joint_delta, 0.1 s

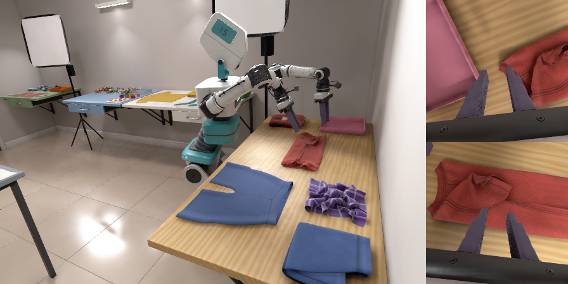R joints 123 21 -112 114 -93 77 104, 472 -84 874, 45 -12 -88, -24 -97 1, 34. L joints 108 2 -111 46 -66 82 11, 623 47 875, 13 -4 -99, -48 -88 -3, 32. Torso joints 212. Base. Camera 415 -1455 1369, -27 89 -38, 96 26 -8

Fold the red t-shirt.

R490431503446508492517497 L494481492499499487576500 B500500500
